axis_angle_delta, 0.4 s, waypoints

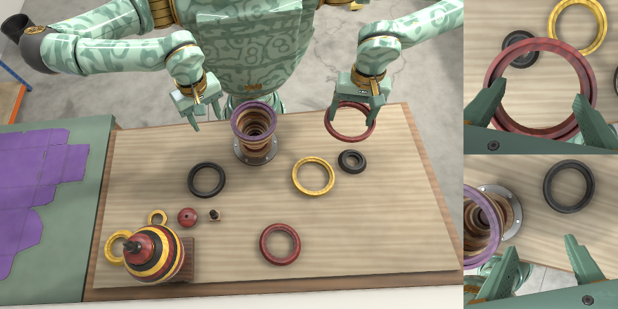R 371 -133 1070, 11 6 -99, 45 -89 0, 55. L 386 237 1035, 20 -5 -98, -29 -96 -1, 80. Base. Camera 771 -21 1679, -43 -8 -90, 5 99 -11

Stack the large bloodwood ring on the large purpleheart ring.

right position: 0.9 -7.3 -1.2; rotation: -0.03 -0.07 -1.00 6.4
left position: 0.1 -9.2 4.5; rotation: -0.04 0.00 -1.00 8.0; gripper: 8.2
base: 0.0 0.0 0.0
